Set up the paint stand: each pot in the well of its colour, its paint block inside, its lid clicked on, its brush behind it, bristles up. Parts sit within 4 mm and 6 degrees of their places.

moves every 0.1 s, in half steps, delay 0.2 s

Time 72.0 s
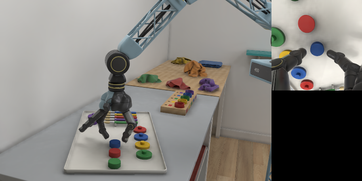C515 R486614516501600500406500534052t500461676i530625657m500537678r470624657e568465534

R500510500t500511500m500489500
Rt500512500m500489500
Rt500501499i500499501m500497499r500500501
Rt500503498i500497503m500494497r500498503
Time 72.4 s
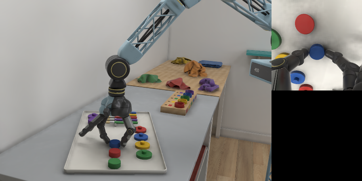C515 R486618516500600500406500534038t500468676i530625657m500530678r470624657e567468534

Rt500506497i500492507m500489496r500493506
Ri500491507m500490497
Rt500508498i500491507m500489497r500490508
Ri500492506r500494504
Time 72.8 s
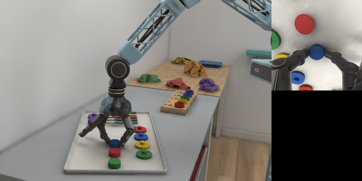C515 R486618516500600500406500534035t500469676i530623658m500528677r470624658e567468534

Ri500492505r500496503
Ri500492505
Ri500493505r500501499
R500492500i500492505
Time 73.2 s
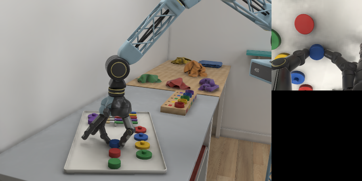C515 R486618516500600500406500534034t500470675i530612667m500528677r470608670e567468534

R502484500i500495503
R505474505i500501499r500497502
R512468518i500501499r500495503
R527464548i500499500
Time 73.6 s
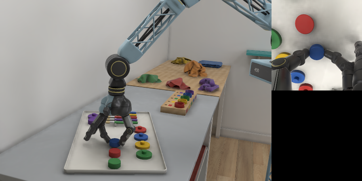C515 R486617516500600500406500534034t500470675i530601674m500528677r470608670e567466534

R546466580
R560476604i500496502r500498501
R566486614
R569492619i500496502r500498501
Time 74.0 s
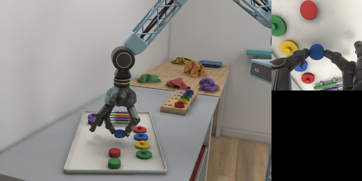C515 R492610525499600500406499534034t500470675i530601674m500528677r470603673e571457539

R571494619
R571494619
R569494619
R569494619i500498500r500498501
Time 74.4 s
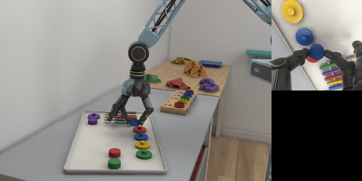C515 R506608550499600500406499534034t500470675i530598675m500528677r470601674e575445554

R569496619
R571496617
R569494619
R569494619
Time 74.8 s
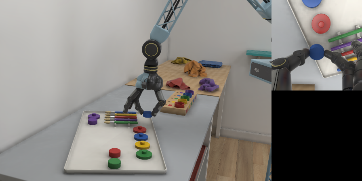C515 R520607575499600500406499534034t500470675i530595676m500528677r470600674e579437570

R571496619
R571496617502500499500
R569494619
R569494619
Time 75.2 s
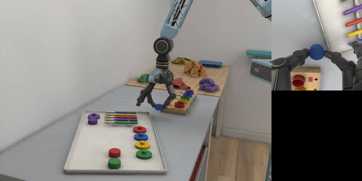C515 R535606600499600500406499533034t500470675i530595676m500528677r470600675e584432588

R569494619500500498500
R571494617
R571494617
R571494619
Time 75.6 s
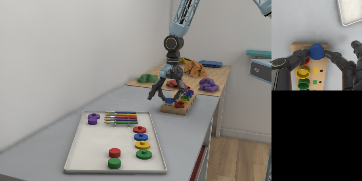C515 R550605625500600500406500533034t500470675i530595676m500528677r470600675e591429605

R571496619
R569496619502500499500
R570496615
R562498605
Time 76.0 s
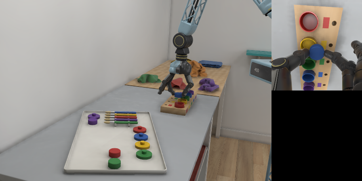C515 R564603650500600500406500533034t500470675i530595676m500528677r470600675e601427623

R553502590
R534508560
R519512532
R508508510
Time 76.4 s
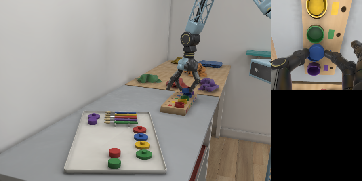C515 R577603672500600501406500533034t500470675i530595676m500528677r470600675e610429637

hold
R500498500
hold
hold
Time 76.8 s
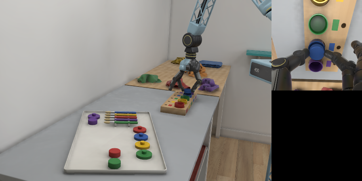C515 R580605676500600501406500533034t500470675i530595676m500528677r470600675e611430640

hold
hold
R498498500
hold
hold
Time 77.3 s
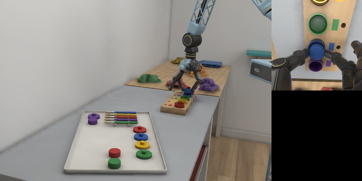C515 R580605676500600501406500533034t500470675i530595676m500528677r470600675e611430640

hold
R500508498
R501514496
R500518498
R500516498
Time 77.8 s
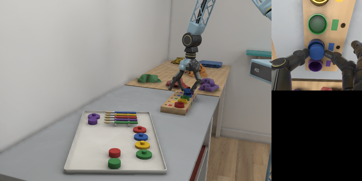C515 R579605676500600501406500533034t500470675i530595676m500528677r470600675e611430640

hold
R500502500
hold
hold
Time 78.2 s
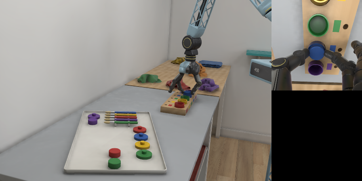C515 R579608676500600501406500533034t500470675i530595676m500528677r470600675e609432642

Rt500505499m500492498r500499500
R500498500t500502500m500497500
Rt500499500m500501500r500501500
Rr500501500
Rt500499500
Rt500499500m500501500
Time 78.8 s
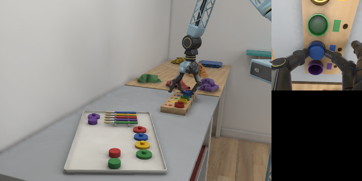C515 R579608676500600501406500533036t500470676i530595676m500529678r470599675e609432642

Rt500497500m500503500
Rt500496500
Rt500496500i500511495m500503500r500509494
Rt500497500i500517491m500502500r500517489
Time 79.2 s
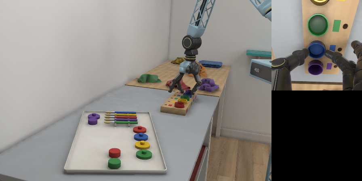C515 R579608676500600501406500533039t500468676i530595676m500530678r470600675e609432642

R499498496i500517490r500519487
R493490486t500496500i500516489m500504500r500514489
R484484467i500513490r500509493
R467486436i500510492r500506495
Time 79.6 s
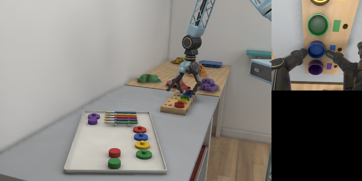C515 R579608675500600501406500533046t500464676i530610668m500533678r470614665e609432641

R451490409
R442494390
R438496381r500502498
R439500377i500501499
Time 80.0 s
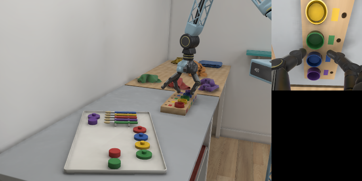C515 R575606666500600501406500533052t500461676i530623659m500537678r470624658e605429632

R437500376
R436498378500500502500
R436498378
R436500378
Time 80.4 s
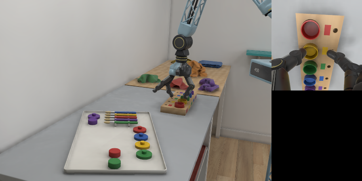C515 R560605638500600501406500533052t500461676i530624657m500537678r470622659e595428614

R437500376
R437498376
R436498378498500500500
R436500378
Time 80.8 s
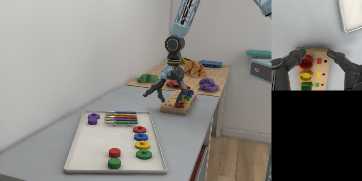C515 R547605612500600502406499534053t500461676i530625657m500537678r470622659e588429595

R436500378498500501500
R437498376
R436498378
R436500378
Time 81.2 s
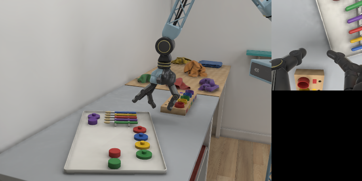C515 R533605587500600501406500534053t500461676i530625657m500537678r470622659e584431576

R436500378
R438498379
R436498378
R436500378498498501500
